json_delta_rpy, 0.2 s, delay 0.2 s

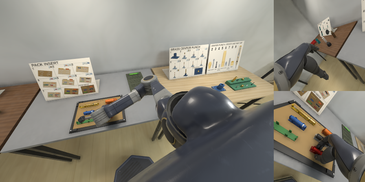R 454 -84 31, 0 0 -100, 89 -45 0, 25, tips 15 27 124, 22 67 126, 6 66 125, -10 42 57, -22 41 51. L 484 426 254, 33 18 -93, -82 -43 -37, 96, tips 15 12 123, 21 -106 124, 4 -106 125, -13 -107 122, -28 -104 102. Base. Head -40 48. Camera 94 -50 626, 51 -43 -74, -64 -77 0

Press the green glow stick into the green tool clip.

{"right": {"position": {"x": 3.4, "y": -6.4, "z": 20.3}, "grip": 0.30, "little": {"little_x": -0.2, "little_y": 0.4, "little_z": 1.2}}}
